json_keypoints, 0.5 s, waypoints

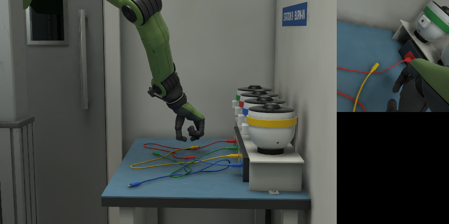R 175 -550 42, -8 2 -100, 65 -76 -6, 7, tips 18 31 106, 18 62 108, 6 43 74, -10 40 66. Base. Camera -1488 -697 406, 98 13 -16, 13 -99 -1
{"arm": {"points": [183.6, -552.5, 162.1, 166.0, -540.2, 43.3, 183.1, -560.4, 41.6], "thumb": [17.5, 31.4, 106.3], "index": [18.1, 62.4, 108.0], "middle": [6.4, 43.5, 74.3], "ring": [-9.7, 40.1, 66.4]}, "base": [0.0, 0.0, 0.000]}

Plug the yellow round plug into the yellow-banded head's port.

{"arm": {"points": [200.7, -547.7, 174.7, 204.6, -534.6, 54.7, 210.1, -561.0, 55.0], "thumb": [17.6, 31.3, 105.6], "index": [17.5, 62.2, 107.2], "middle": [6.0, 43.9, 74.0], "ring": [-9.7, 40.5, 66.3]}}
